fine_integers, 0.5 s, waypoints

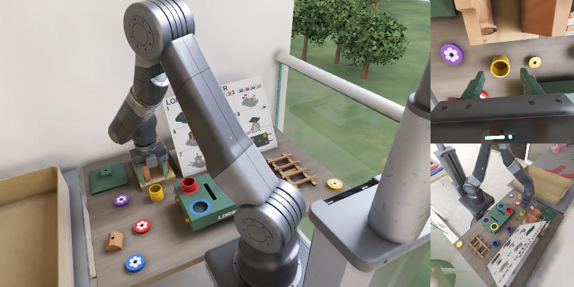R 492 172 88, 0 0 -100, -1 -100 0, 66. Base. Camera -294 258 738, 76 -31 -57, -41 -91 -6
49169,17196,8770,31394,-125,32,6601,0,0,0

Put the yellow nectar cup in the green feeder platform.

48732,17634,3668,31393,-126,31,6601,-12,8,3
